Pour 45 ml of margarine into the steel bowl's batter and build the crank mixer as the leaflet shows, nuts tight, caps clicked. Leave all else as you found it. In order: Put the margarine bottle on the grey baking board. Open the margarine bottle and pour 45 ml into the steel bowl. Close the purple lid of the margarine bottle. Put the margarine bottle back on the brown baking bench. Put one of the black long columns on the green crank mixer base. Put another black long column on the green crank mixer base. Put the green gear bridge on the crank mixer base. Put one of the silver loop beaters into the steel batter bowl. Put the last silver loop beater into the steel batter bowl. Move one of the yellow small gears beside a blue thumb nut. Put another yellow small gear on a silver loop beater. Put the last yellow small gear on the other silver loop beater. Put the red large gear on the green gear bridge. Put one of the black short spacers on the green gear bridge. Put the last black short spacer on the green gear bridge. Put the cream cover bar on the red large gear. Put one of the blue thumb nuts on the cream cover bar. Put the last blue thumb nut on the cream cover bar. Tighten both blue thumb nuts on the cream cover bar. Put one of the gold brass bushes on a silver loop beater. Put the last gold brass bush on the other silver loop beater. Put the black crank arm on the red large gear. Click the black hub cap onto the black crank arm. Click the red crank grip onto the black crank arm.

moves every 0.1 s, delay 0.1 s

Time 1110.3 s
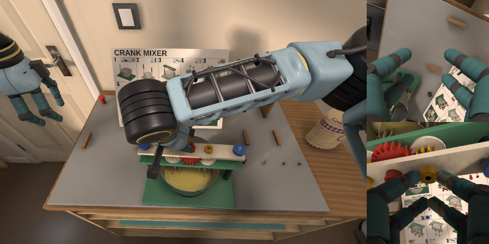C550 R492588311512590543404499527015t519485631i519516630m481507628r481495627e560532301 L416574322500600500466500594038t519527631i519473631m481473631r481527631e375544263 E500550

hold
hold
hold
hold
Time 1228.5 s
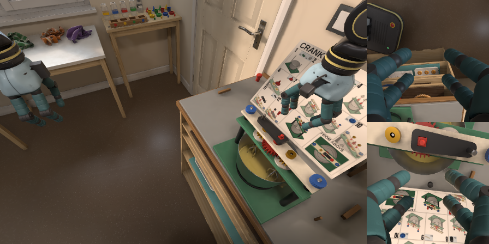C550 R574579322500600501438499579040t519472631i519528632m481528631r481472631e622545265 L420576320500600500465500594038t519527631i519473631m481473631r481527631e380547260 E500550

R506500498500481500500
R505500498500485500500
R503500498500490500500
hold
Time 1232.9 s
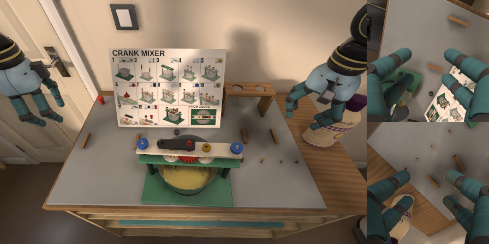C550 R574580321500600501424499565040t519472631i519528632m481528631r481472631e619547263 L418577322500600500467500594038t519527631i519473631m481473631r481527631e376548263 E500550

hold
hold
hold
hold
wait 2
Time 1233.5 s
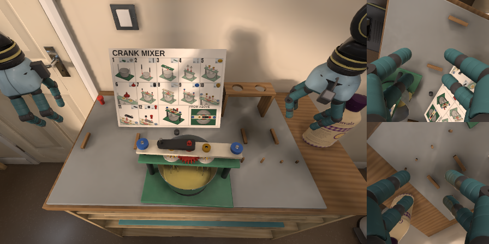C550 R574580321500600501424499565040t519472631i519528632m481528631r481472631e619547263 L418577322500600500467500594038t519527631i519473631m481473631r481527631e376548263 E500550

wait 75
L511506503500496501500t500502500i500498499m500497499r500502500
L524513508499491501500
L537521514499487502500i500498500m500498500r500502500
L544525517499484502500
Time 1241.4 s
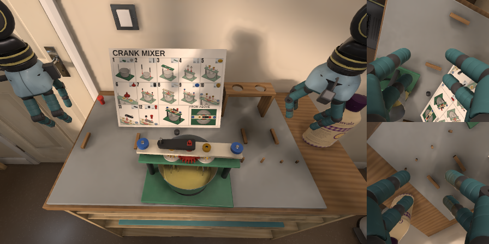C550 R574580322500600501424499565040t519472631i519528632m481528631r481472631e619547264 L425581325499600499458501591041t519528631i519471631m481471631r481528631e379549269 E500550

L548527519499482502500
L549528519499481502500
L550529518499481502500
L550529518499482502500e535507537
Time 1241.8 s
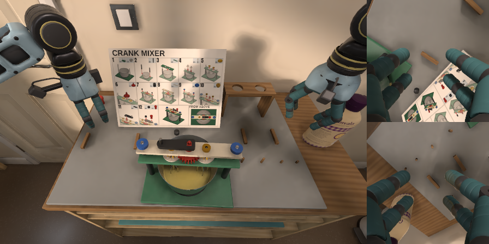C550 R573580321500600501424499565040t519472631i519528632m481528631r481472631e619547263 L444593333496600496437501577042t519529631i519471631m481471631r481529631e389551282 E500550

L550528519499482501500e537505533
L549528519499482501500
L549528519499481501500
L549529519499481501500
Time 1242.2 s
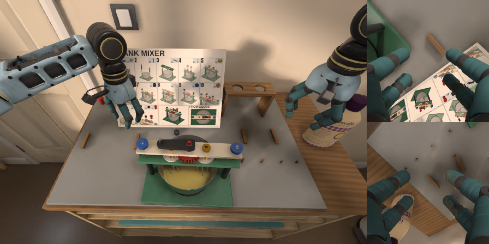C550 R574580321500600501424499565040t519472631i519528632m481528631r481472631e619547263 L462603340495600492421501561042t519529631i519471631m481471631r481529631e404554294 E500550

L549529519499481501500
L549528519499482501500
L549528519499482501500
L548529518499482501500
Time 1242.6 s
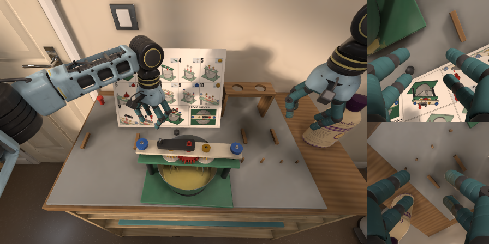C550 R573580321500600501424499565040t519472631i519528632m481528631r481472631e619547263 L478612346495599488410501544042t519529631i519471631m481471631r481529631e423558301 E500550

L542534516499484501500
L534537511500487501500
L519537505501492500500
L507532500
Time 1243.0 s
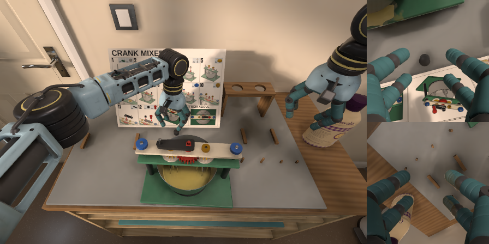C550 R573580321500600501424499565040t519472631i519528632m481528631r481472631e618547263 L491625350495599486404500529042t519529631i519471631m481471631r481529631e440564302 E500550

L500520498
L498509498
hold
hold
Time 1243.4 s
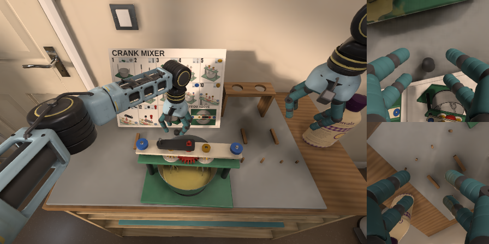C550 R573580321500600501424499565040t519472631i519528632m481528631r481472631e619547263 L491630350496599487404500528042t519529631i519471631m481471631r481529631e441567302 E500550

hold
hold
hold
hold
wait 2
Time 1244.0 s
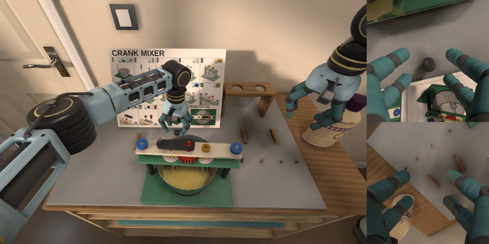C550 R573580321500600501424499565040t519472631i519528632m481528631r481472631e619547263 L491630350496599487404500528042t519529631i519471631m481471631r481529631e440567302 E500550

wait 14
L498509497500499500500e502501500
L497518496
L497522495
L497520495
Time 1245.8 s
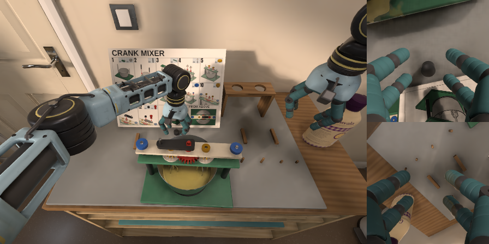C550 R573580321500600501424499565040t519472631i519528632m481528631r481472631e619547263 L490635349496599487404500527042t519529631i519471631m481471631r481529631e440568302 E500550

L498513497
hold
hold
hold
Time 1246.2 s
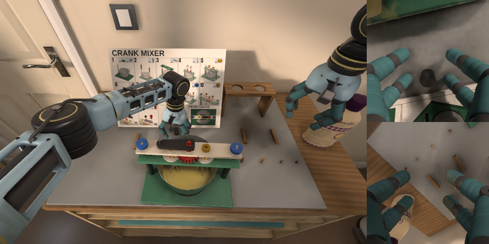C550 R573580321500600501424499565040t519472631i519528632m481528631r481472631e619547263 L490638349496599487404500527042t519529631i519471631m481471631r481529631e440570301 E500550

hold
hold
hold
hold
Lm500499500
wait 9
Lr500501501
hold
hold
hold
Lr500501500
hold
hold
hold
hold
hold
Lm500501500
hold
hold
hold
hold
hold
hold
hold
Lr500502500
hold
hold
Lr500501500
hold
Lm500500501
hold
hold
Lr500499500
hold
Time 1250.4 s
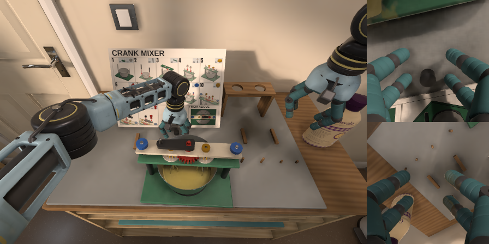C550 R573580321500600501424499565040t519472631i519528632m481528631r481472631e619547263 L490638349496599487404500527042t519529631i519471631m481471631r481529631e440570302 E500550

hold
hold
Lm500500499
hold
hold
hold
Lm500501500
hold
hold
hold
hold
Lm500500501
hold
hold
hold
hold
hold
hold
hold
hold
hold
Lm500499500
hold
hold
hold
hold
hold
hold
hold
Lm500499500
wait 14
Lm500498501
hold
hold
hold
hold
hold
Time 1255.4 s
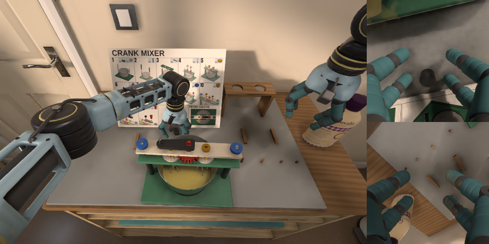C550 R573580321500600501424499565040t519472631i519528632m481528631r481472631e619547263 L490638349496599487404500527042t519529631i519471631m481471631r481529631e440570302 E500550

Lm500498500
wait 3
Lt500489500i500512500m500512500r500488500
hold
Lt500489500i500513500m500512500r500488500
Lt500499500i500504499m500504499r500497499
Lt500492497i500513495m500513495r500487495
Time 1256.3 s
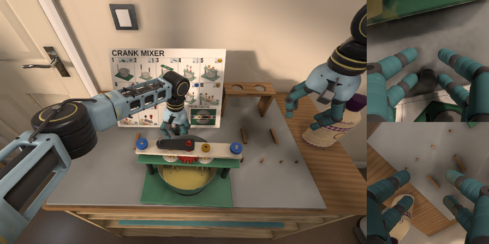C550 R573580321500600501424499565040t519472631i519528632m481528631r481472631e618547263 L490638349496599487404500527018t519517631i519483631m481481631r481518631e440570302 E500550

Lt500485494i500523489m500524489r500477489
Lt500480491i500529484m500531484r500470484
Lt500487494i500520489m500529485
Lt500492497i500512494m500525488r500475488
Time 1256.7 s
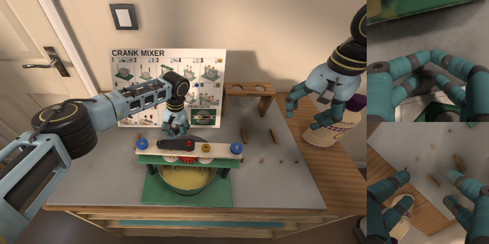C550 R573580321500600501424499565040t519472631i519528632m481528631r481472631e619547263 L490639349496599487404500527000t519508627i519497626m481484630r481515630e440570301 E500550

Lt500499500i500502499m500516494r500484494
Lt500506502i500493502m500506498r500494498
Lt500508503i500489504m500502500r500498500
hold
Lt500496498i500505498m500514495r500486495
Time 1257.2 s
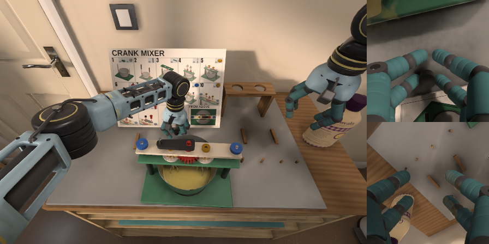C550 R573580321500600501424499565040t519472631i519528632m481528631r481472631e619547263 L490638349496599487404500527010t519515630i519488629m481483630r481516631e440570301 E500550

Lt500486493i500519490m500525488r500475488
Lt500483492i500524487m500529485r500470484
Lt500489495i500517490r500471484
Lt500496498i500507496m500521490r500479490
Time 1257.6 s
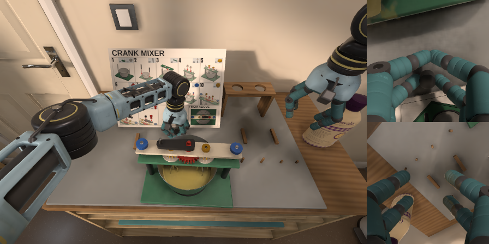C550 R573580321500600501424499565040t519472631i519528632m481528631r481472631e619547263 L490639349496599487404500527000t519508627i519497625m481484630r481515630e440570301 E500550

Lt500503501i500497501m500511496r500489495
Lt500509503i500488504m500502499r500498499
Lt500508503i500489504
Lt500502501i500497502m500508498r500492498
Lt500490496i500513494m500520492r500480491
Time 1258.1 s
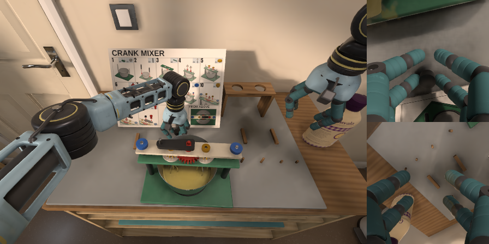C550 R573580321500600501424499565040t519472631i519528632m481528631r481472631e619547263 L490639349496599487404500527012t519515630i519488629m481483630r481516630e440570301 E500550

Lt500482492i500525486m500530485r500470484
Lt500486493i500521488r500471484
Lt500493497i500511494m500525488r500475487
Lt500499500i500502499m500516493r500484493
Lt500506503i500492503m500506498r500494498
Lt500509503i500488504m500502499r500498499
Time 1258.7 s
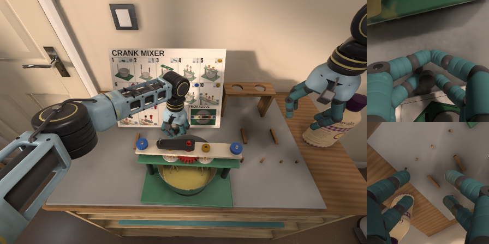C550 R573580321500600501424499565040t519472631i519528632m481528631r481472631e619547263 L490639349496599487404500527000t519509628i519495626m481484630r481515630e440570301 E500550

hold
Lt500497498i500505498m500514495r500486495
Lt500486494i500520490m500525488r500475488
Lt500483492i500524487m500529485r500471484
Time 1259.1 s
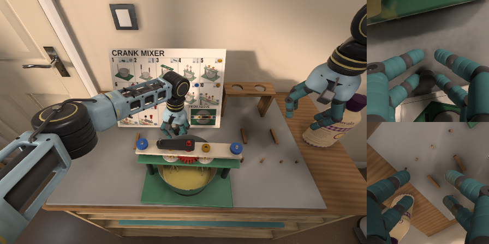C550 R573580321500600501424499565040t519472631i519528632m481528631r481472631e619547263 L490639349496599487404500527000t519508627i519497625m481484630r481515630e440570301 E500550

Lt500489495i500517491
Lt500496499i500506497m500520491r500479491
Lt500503502i500497502m500511496r500489496
Lt500509504i500488505m500502500r500498500
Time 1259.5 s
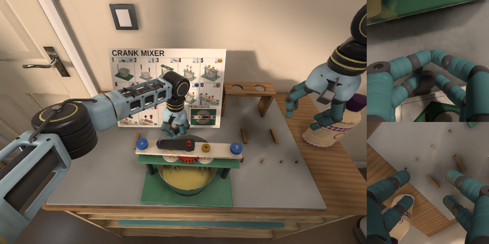C550 R573580321500600501424499565040t519472631i519528632m481528631r481472631e619547263 L490639349496599487404500527000t519510628i519495626m481484630r481515630e440570301 E500550

Lt500508502
Lt500502500i500496501m500507497r500492497
Lt500490495i500513493m500520491r500480491
Lt500482492i500525486m500530484r500470484
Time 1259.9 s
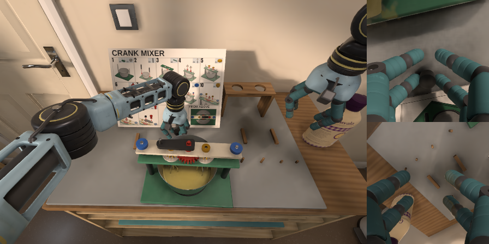C550 R573580321500600501424499565040t519472631i519528632m481528631r481472631e619547263 L490639349496599487404500527000t519509627i519495626m481484630r481515630e440570302 E500550

Li500521488m500529485r500471484
Lt500493497i500511494m500525488r500475487
Lt500500501i500501499m500516493r500484493
Lt500506503i500492503m500506498r500493498
Lt500509503i500488504m500502499r500498499
Lt500507502i500490504
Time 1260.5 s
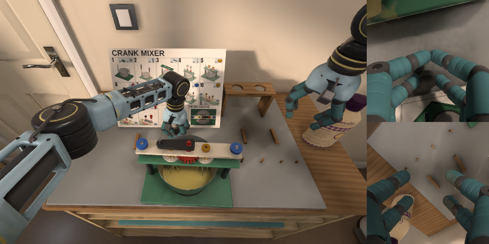C550 R573580321500600501424499565040t519472631i519528632m481528631r481472631e619547263 L490638349496599487404500527002t519511629i519493626m481484630r481515630e440570301 E500550

Lt500496498i500504498m500514495r500486494
Lt500486494i500519491m500525489r500475488
Lt500483492i500524487m500529485r500471484
L499492499t500489495i500517491
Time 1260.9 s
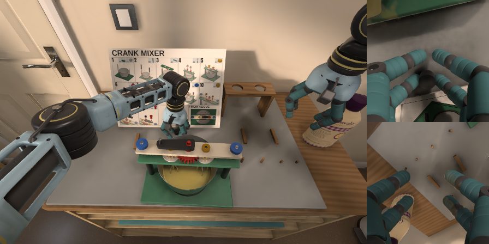C550 R573580321500600501424499565040t519472631i519528632m481528631r481472631e619547263 L490639349496599487404500527000t519508627i519496625m481484630r481515630e440570301 E500550

L500479501t500496499i500506497m500521491r500479491
L501464501t500503502i500497502m500511496r500489496
L501452498t500509504i500488505m500502500r500498500
L502445493i500489504
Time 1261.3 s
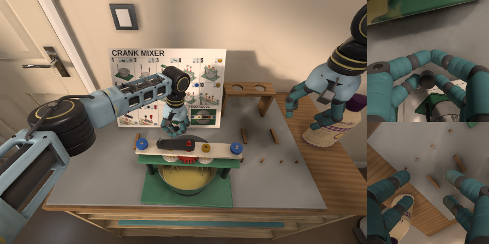C550 R573580321500600501424499565040t519472631i519528632m481528631r481472631e619547263 L491630350496599487404500527000t519510628i519495626m481484630r481515630e439565302 E500550

L502442487499500500500t500502500i500497501m500508497r500492497e490473503
L503443483t500490495i500513493m500520491r500480491
L503443481t500482491i500524486m500530484r500470484
L504443480t500486493i500521488r500471484
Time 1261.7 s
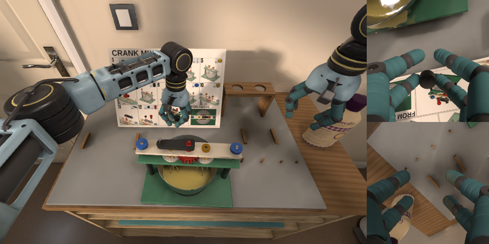C550 R573580321500600501424499565040t519472631i519528632m481528631r481472631e619547263 L492610345496599487404500527000t519509627i519495626m481484630r481515630e434556303 E500550

L504442480t500493497i500511494m500525487r500475487
L505447476t500500501i500501500m500516493r500484493e497469499
L506456468t500506503i500492504m500506498r500494498e493466497
L509469458t500509503i500488504m500502499r500498499e491470496
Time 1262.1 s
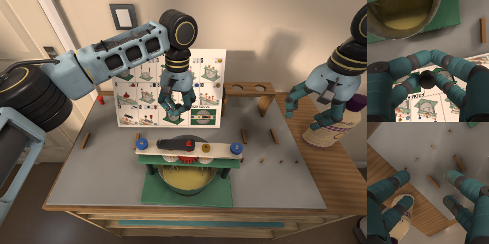C550 R573580321500600500424499565040t519472631i519528632m481528631r481472631e619547263 L494591338496599487404500527000t519509628i519496625m481484630r481515630e432546303 E500550

L511483449t500507502e491484497
L512490444t500496499i500505498m500514495r500486495e493492498
L512491443t500486493i500519490m500525488r500475487e494494498
L511489449t500483492i500524487m500529485r500471484
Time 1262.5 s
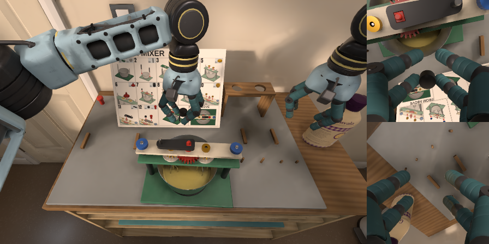C550 R573580321500600501424499565040t519472631i519528632m481528631r481472631e619547263 L498584321496599487404499527006t519513629i519491627m481484630r481515630e429541302 E500550

L509489458i500517491
L506492471t500497499i500506498m500521491r500480491
Lt500503502i500497502m500511496r500489496
L500498494t500509504i500488505m500502500r500498500
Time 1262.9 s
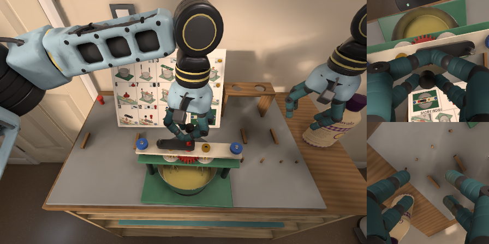C550 R573580321500600501424499565040t519472631i519528632m481528631r481472631e619547263 L501581307496599487404500527000t519508627i519497625m481484630r481515630e429539302 E500550

Lt500508503m500502499
Lt500502500i500496501m500508497r500492497
Lt500490495i500513493m500520491r500480491
Lt500482491i500525485m500530484r500470483
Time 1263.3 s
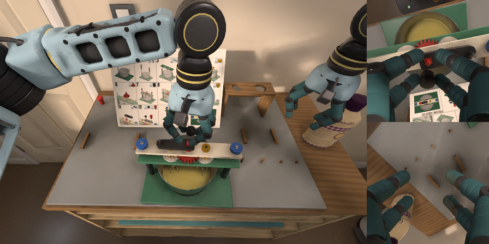C550 R573580321500600501424499565040t519472631i519528632m481528631r481472631e619547263 L501580307496599486404500527005t519512628i519491628m481484630r481515630e429539302 E500550

Lt500486493i500521488m500529485r500471484
Lt500494498i500510495m500524488r500476488
L499500499t500500501i500500501m500515494r500485494
Lt500507503i500491504m500505498r500495498
Lt500509503i500488504m500502499r500498499
